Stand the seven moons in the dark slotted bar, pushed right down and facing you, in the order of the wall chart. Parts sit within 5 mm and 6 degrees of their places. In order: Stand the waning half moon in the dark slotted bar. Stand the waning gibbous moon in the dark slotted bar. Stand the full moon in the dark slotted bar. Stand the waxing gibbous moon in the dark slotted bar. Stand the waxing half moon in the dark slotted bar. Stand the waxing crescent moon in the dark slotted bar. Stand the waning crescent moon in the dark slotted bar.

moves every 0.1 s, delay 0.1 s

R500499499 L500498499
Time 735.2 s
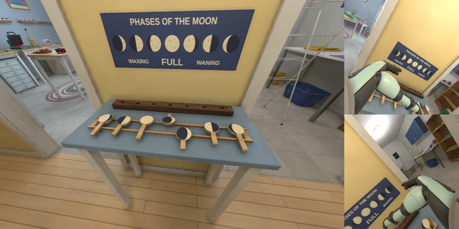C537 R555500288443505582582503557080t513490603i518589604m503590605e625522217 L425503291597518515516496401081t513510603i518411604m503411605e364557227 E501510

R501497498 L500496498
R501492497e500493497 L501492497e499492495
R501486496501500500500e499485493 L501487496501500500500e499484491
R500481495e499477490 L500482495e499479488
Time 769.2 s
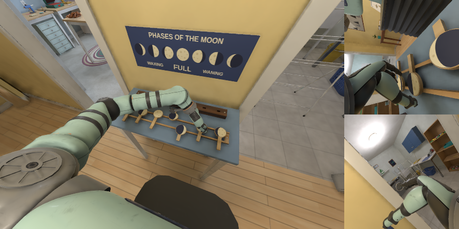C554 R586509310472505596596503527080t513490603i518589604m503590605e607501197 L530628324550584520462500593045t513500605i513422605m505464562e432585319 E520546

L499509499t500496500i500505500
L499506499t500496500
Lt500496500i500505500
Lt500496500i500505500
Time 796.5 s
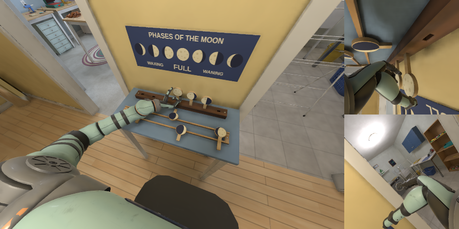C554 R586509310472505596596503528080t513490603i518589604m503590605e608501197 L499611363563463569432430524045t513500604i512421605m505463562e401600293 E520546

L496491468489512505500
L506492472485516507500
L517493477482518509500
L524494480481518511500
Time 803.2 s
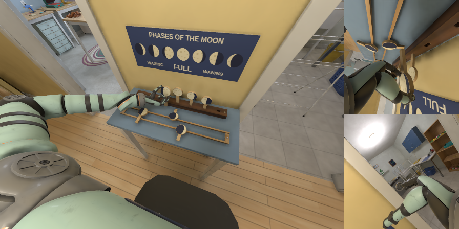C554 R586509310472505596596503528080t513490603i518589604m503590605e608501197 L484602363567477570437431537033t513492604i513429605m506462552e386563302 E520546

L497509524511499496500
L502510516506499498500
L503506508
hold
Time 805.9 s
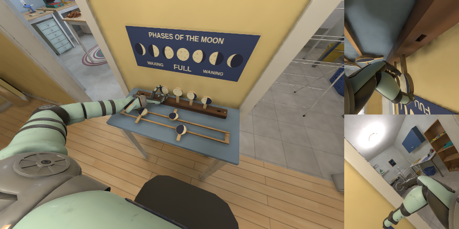C554 R586509310472505596596503527080t513490603i518589604m503590605e608501197 L482613374565460564432430524033t513492604i513430605m506462552e394576305 E520546

hold
hold
L500499499t500493500i501506500
L499498498t500499500i500501500
Lt500501500i500499500
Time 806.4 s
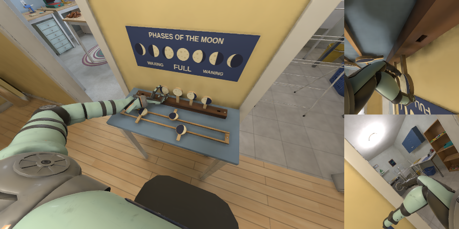C554 R586509310472505596596503527080t513490603i518589604m503590605e608501197 L482613374565460565432430524034t512493604i513430605m506462552e394576305 E520546

L500498499t500501500i500498500
Lt500502500i500498500
Lt500502500i500497500
Lt500506500i500493500m500501503
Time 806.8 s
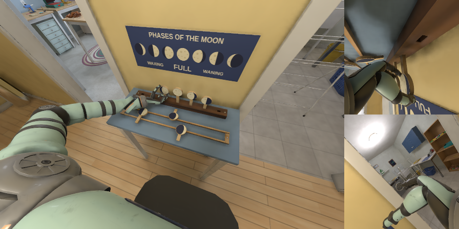C554 R586509310472505596596503527080t513490603i518589604m503590605e608501197 L482613374565460565432430524037t512495604i513428605m506462552e393576305 E520546

Lt500505500m500501506
Lm500501507
Lm500501506
L497496491m500500504
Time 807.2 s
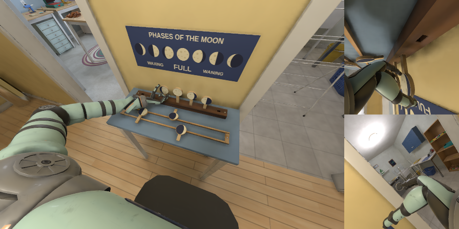C554 R586509310472505596596503528080t513490603i518589604m503590605e608501197 L482613374565460565432430524045t512500604i513422605m506464558e393576305 E520546

L493494479m500500503
L490493472497494500500t500499500
L490492469492486502500
L492492473487481505500
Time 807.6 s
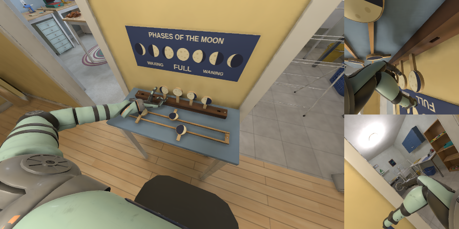C554 R586509310472505596596503528080t513490603i518589604m503590605e608501196 L478611365560463571431431522045t512500604i513421605m506464562e387576299 E520546

L492493481484480507500e502562443
L488494488481480508500e513552458
L486495494479480508500e515530482
L487496495477482508500e508507505
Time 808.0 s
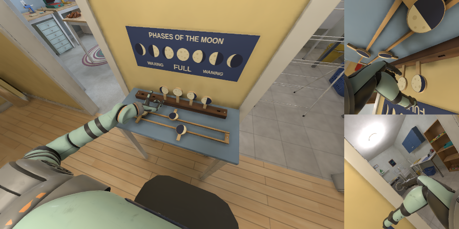C554 R586509310472505596596503528080t513490603i518589604m503590605e608501197 L473610359539491592434428521045t512500604i513421605m506464562e386596278 E520546

L487495495475485508500
L486495496473489507500
L485497496472493506500
L484500497471497504500
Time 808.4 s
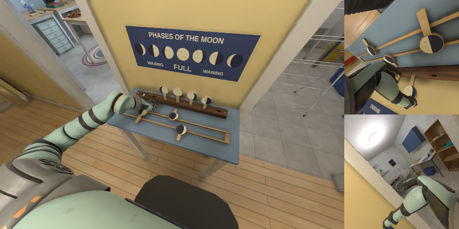C554 R586509310472505596596503527080t513490603i518589604m503590605e608501197 L466610356520531593438431536045t512500604i513421605m506464562e386592283 E520546

L483502497470500502500
L481505497470504500500
L481507498471507498500
L481510500472509495500
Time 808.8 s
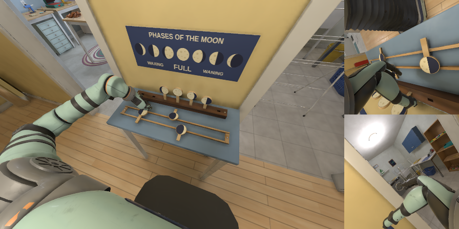C554 R586509310472505596596503527080t513490603i518589604m503590605e608501197 L458613354521568570441452565045t512500604i513421605m506464562e384581291 E520546

L481513500474510492500
L483513501478510491500
L486512502483509492500
L491511502487507493500
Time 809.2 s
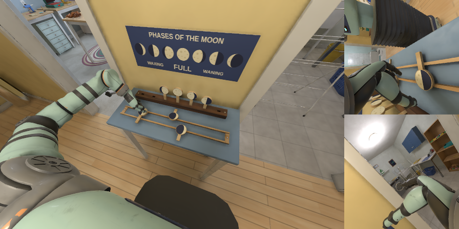C554 R586509310472505596596503527080t513490603i518589604m503590605e608501197 L451620353539585536450487585045t512500604i513421605m506464562e386578296 E520546

L495510502491505495500
L497506501496503497500
hold
hold
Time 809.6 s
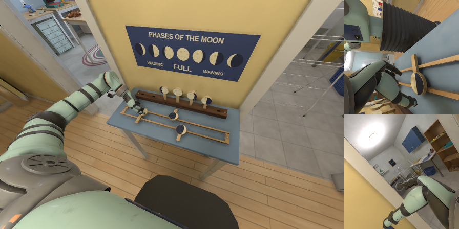C554 R586509310472505596596503527080t513490603i518589604m503590605e608501196 L449624353547585523455501589045t512500604i513421605m506464562e390579300 E520546

L500498499500500501500
hold
L500501499
L500509499
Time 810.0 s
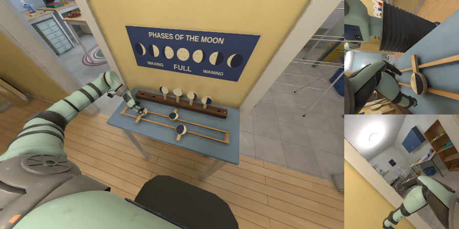C554 R586509310472505596596503528080t513490603i518589604m503590605e608501197 L449624354547585523455500589045t512500604i513421605m506464562e391578301 E520546

L500515499500500501500
L500515498
L500512498t500496500i500504500
L500508499t500495500i500505500
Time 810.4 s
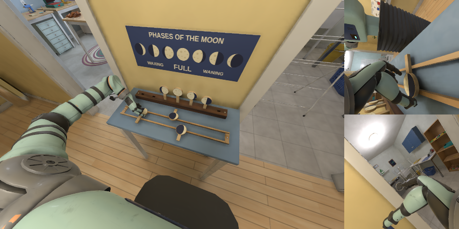C554 R586509310472505596596503527080t513490603i518589604m503590605e608501197 L449631353546586523455500590045t512500604i513421605m506464562e392581300 E520546

L500504499t500495500i500505500
L500501499t500495500i500505500
Li500505500
Lt500496500i500505500
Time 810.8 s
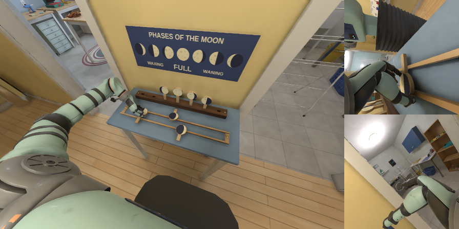C554 R586509310472505596596503528080t513490603i518589604m503590605e608501197 L449633353546586523455500589036t512494604i513428605m506464562e392582300 E520546

Lt501500500i500501500
Lt501496500i501505500
Lt501492500i501509500m500500498
Lt500489500i501511500m500500497
hold
Lt500488499i500511499m500500497
Lm500500497
L501495499501500500500
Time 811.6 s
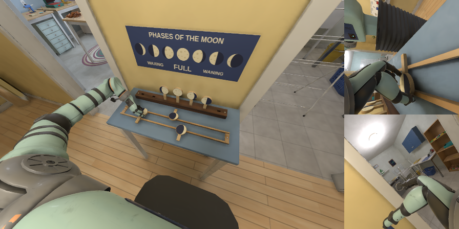C554 R586509310472505596596503528080t513490603i518589604m503590605e608501197 L449633353546586523455500589033t512493605i513430606m506464559e392582300 E520546

L501484499502500499500m500500497
L501474500506501498500e493495495
L502470502515501495500
L505471504522500492500i501512499m500500498
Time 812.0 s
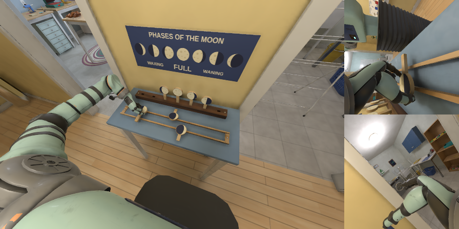C554 R586509310472505596596503528080t513490603i518589604m503590605e608501196 L449627354547584527456496590033t512492604i512430605m506464556e390580299 E520546

L506475507526500491500
L506479508528500490500
L507482508529500489500
L506485509529500489500m500499499e499523478
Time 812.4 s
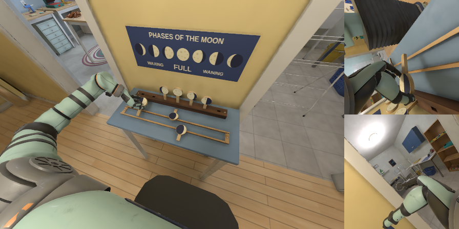C554 R586509310472505596596503528080t513490603i518589604m503590605e608501197 L452616358557561554454469583033t512492604i512430605m506464554e384582291 E520546

L506487508528500489500e503527478
L507489508528500490500e507527479
L508491510529500490500e512529482
L508493513529500490500e518531487
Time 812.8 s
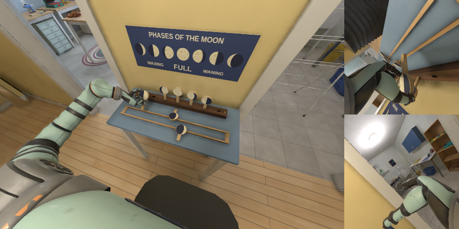C554 R586509310472505596596503528080t513490603i518589604m503590605e608501197 L455609363564523573447445564033t512492604i512430605m506463553e385592281 E520546

L509496518529500490500e525531494
L511498523527500490500
L512502525523500491500
L511506524517500494500
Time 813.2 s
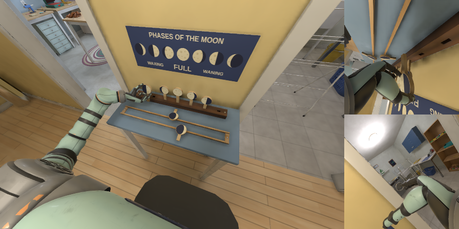C554 R586509310472505596596503527080t513490603i518589604m503590605e608501197 L459606371565481573437432538033t512492604i512430605m506463553e395605278 E520546

L509509519511500496500
L507509513506500498500
L504505506
L501500501
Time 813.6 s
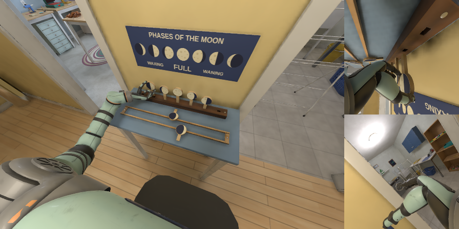C554 R586509310472505596596503527080t513490603i518589604m503590605e608501197 L463609380564463568433430525033t512492604i512430605m506463553e405610283 E520546

L500499499499499500500
hold
hold
hold
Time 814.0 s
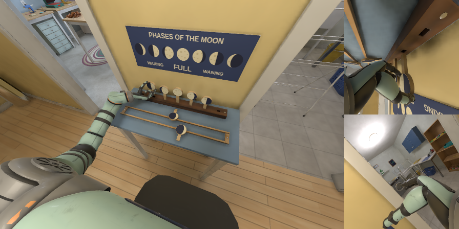C554 R586509310472505596596503528080t513490603i518589604m503590605e608501197 L463610381563463568433430525033t512492604i512430605m506463553e406610284 E520546

L499501500
L498503500
L498503500
L499503500
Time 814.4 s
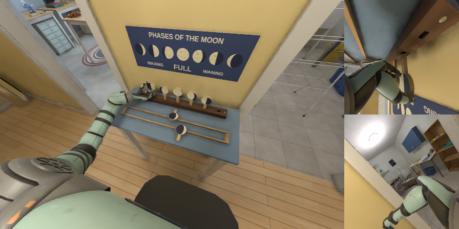C554 R586509310472505596596503527080t513490603i518589604m503590605e608501197 L463611381563463568433430525033t512492604i512430605m506463553e406610284 E520546

L500504499t499488499i502512499
L500504499
L500504499
L500504499
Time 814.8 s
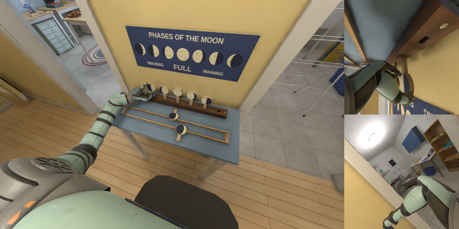C554 R586509310472505596596503527080t513490603i518589604m503590605e608501197 L463613381563463568432430525033t512492604i513430606m506463553e406610284 E520546

L500504499
L500504499
L500504499
L500503499
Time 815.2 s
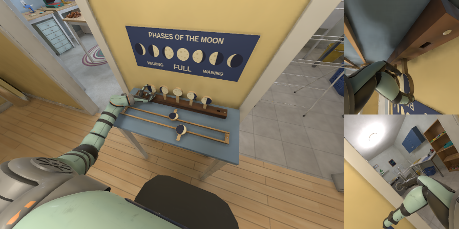C554 R586509310472505596596503527080t513490603i518589604m503590605e608501197 L463616381563463568432431525033t512492604i513430606m506463553e407611284 E520546

L499501499
L499500499
hold
Lt502488500i501511499
hold
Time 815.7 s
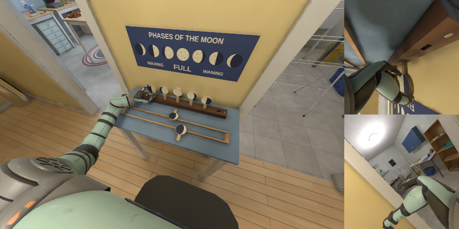C554 R586509310472505596596503528080t513490603i518589604m503590605e608501197 L463617381563463568432431525033t511493604i513431605m506463553e407611284 E520546

Lt501494500i500506500
L499498498t499499500i500499500
Lt499500500
Lt499501500i500498500
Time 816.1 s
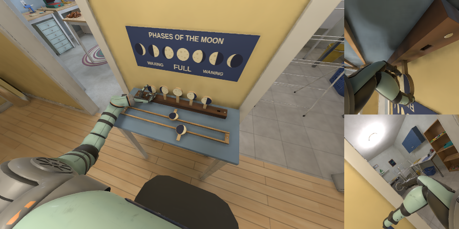C554 R586509310472505596596503527080t513490603i518589604m503590605e608501197 L463617381563463568432430525035t511494605i513430606m506463553e407611283 E520546

Lt500502500i500498500
Lt500503500i500497500
Lt501506500i500493500m500501503
Li500494500m500500505
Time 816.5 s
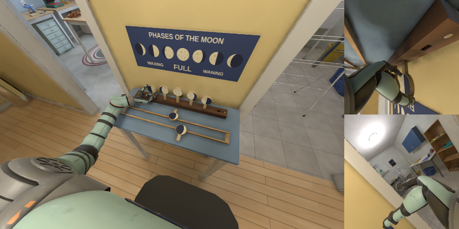C554 R586509310472505596596503527080t513490603i518589604m503590605e608501197 L463617381563463568433430525039t511496605i513427605m506463553e407611283 E520546

Lm500500505
L499497495t501501500m500500505
L495496484m500500505
L491494471498500501500
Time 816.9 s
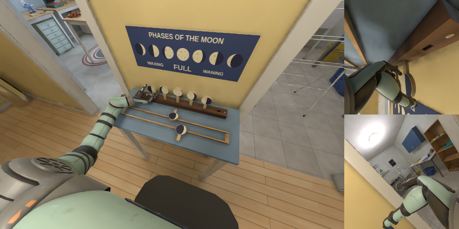C554 R586509310472505596596503528080t513490603i518589604m503590605e608501197 L462616379563463569433430525045t512501605i513422606m506463559e407611282 E520546

L489491459494499502500e478501463
L493490453488498504500e475496461
L507491457480496506500
L520493465475495508500
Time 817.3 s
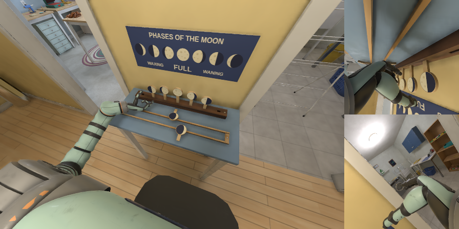C554 R586509310472505596596503528080t513490603i518589604m503590605e608501197 L459614362562477575435431533045t512500605i513422606m506463562e397611268 E520546

L527495470473496508500
L530495472472496508500e490485519
L531495472473496509500e499490526
L532497471473495509500
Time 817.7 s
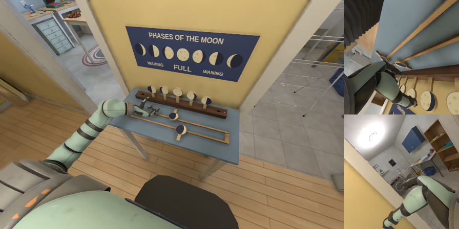C554 R586509310472505596596503527080t513490603i518589604m503590605e608501197 L471614349556517581440441554045t512500605i513422605m506463562e389604269 E520546

L532499471473495509500
L532501472473495509500
L533503473473495509500
L534505474473496509500
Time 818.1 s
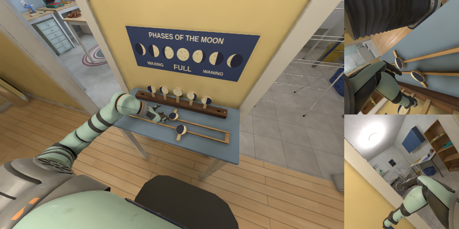C554 R586509310472505596596503527080t513490603i518589604m503590605e608501197 L484615336545555570442458570045t512500605i513422605m506463562e394601283 E520546

L534507475473496509500
L532508478474496508500
L528508482478496507500
L522508488482497506500
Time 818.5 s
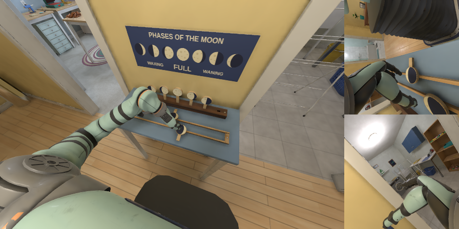C554 R586509310472505596596503527080t513490603i518589604m503590605e607501197 L498620325531583545441480578045t512500605i513422605m506463562e408602297 E520546

L515507494487498504500
L509505497492499502500
hold
L500499499499500500500
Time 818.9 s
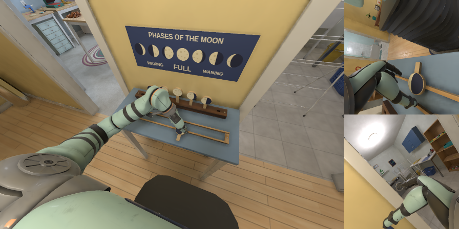C554 R586509310472505596596503527080t513490603i518589604m503590605e607501197 L504624322525592531439490579045t512500605i513422605m506463562e417603302 E520546

hold
hold
L499507499501500498500
L498515499501500497500
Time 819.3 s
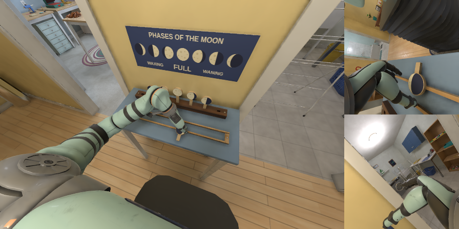C554 R586509310472505596596503528080t513490603i518589604m503590605e608501197 L504624322525592531439490579045t512500605i513422605m506463562e418603302 E520546

L498516499501500498500
L499513499t500498500i500502500
L499509499t500496500i500504500
L499506499i500504500
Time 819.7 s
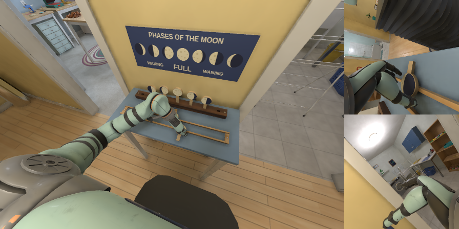C554 R586509310472505596596503528080t513490603i518589604m503590605e608501197 L504631322527591532439491579044t512499605i513422605m506463562e417606298 E520546

Lt500496500i500504500
Lt500496500i500504500
Li500504500
Lt500497500i500504500
L500499500t500497500i500504500
Lt500499500i500502500
Lt501495500i501506500m500500499
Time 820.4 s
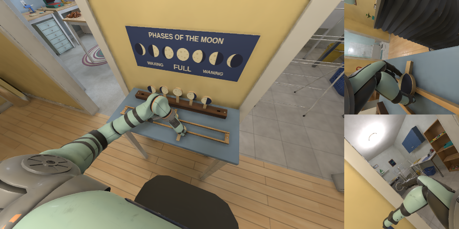C554 R586509310472505596596503527080t513490603i518589604m503590605e608501197 L503633322527591532439491579035t512494605i513429605m506463562e416606297 E520546

Lt501490500i501510500m500500497
hold
Lt500488499i500511499m500500497
L499499499m500500497
hold
